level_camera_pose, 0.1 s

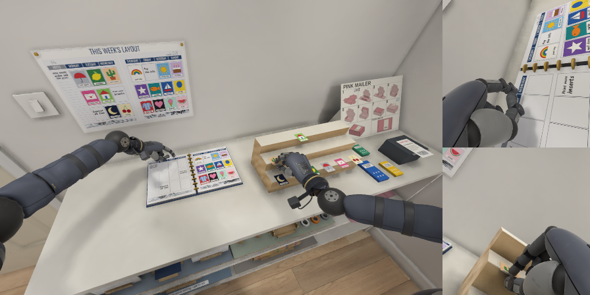R 217 486 445, -26 70 66, -21 -71 67, 0, tips 15 41 125, 16 57 126, 7 43 74, -10 40 66, -21 40 59. L -264 557 516, 2 100 2, -56 3 -83, 0, tips 33 -78 94, 28 -110 122, 6 -41 64, -10 -37 59, -22 -38 54. Base. Head -9 42. Camera 606, 0 67 74, 100 0 0
R554622361474570566479429567000t500500500i500500500m500500500r500500500l500500500 L434639379502600502444503417000t500500500i500500500m500500500r500500500l500500500 B500500500 E500500

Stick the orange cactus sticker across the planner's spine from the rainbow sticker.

R554621361t501507497i502489497m500500497r500500498l500500498 L433639380502600503444503417000i500501500l500500501
